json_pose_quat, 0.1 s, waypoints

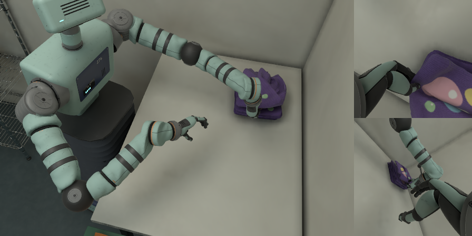R 519 12 137, 37 31 -87, 36 82 45, 54, tips 13 6 105, 18 73 105, 3 73 105. L 675 266 91, 19 83 -52, -17 55 81, 1, tips 14 -35 103, 19 -48 105, 3 -48 103. Base. Camera 732 -584 1018, -27 55 -79, 90 44 0
{"right": {"position": [0.519, 0.012, 0.137], "rotation": [0.148, 0.223, 0.942, 0.202], "gripper": 0.054, "thumb": [0.013, 0.006, 0.105], "index": [0.018, 0.073, 0.105], "middle": [0.003, 0.073, 0.105]}, "left": {"position": [0.675, 0.266, 0.091], "rotation": [0.126, -0.030, 0.872, 0.471], "gripper": 0.001, "thumb": [0.014, -0.035, 0.103], "index": [0.019, -0.048, 0.105], "middle": [0.003, -0.048, 0.103]}, "base": [0.000, 0.000, 0.000]}

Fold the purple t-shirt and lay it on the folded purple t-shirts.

{"right": {"position": [0.524, 0.027, 0.134], "rotation": [0.174, 0.196, 0.941, 0.214], "gripper": 0.056, "thumb": [0.013, 0.005, 0.105], "index": [0.018, 0.074, 0.105], "middle": [0.003, 0.074, 0.105]}, "left": {"position": [0.676, 0.251, 0.090], "rotation": [0.123, -0.039, 0.877, 0.463], "gripper": 0.000, "thumb": [0.014, -0.047, 0.098], "index": [0.017, -0.038, 0.101], "middle": [0.003, -0.046, 0.103]}}
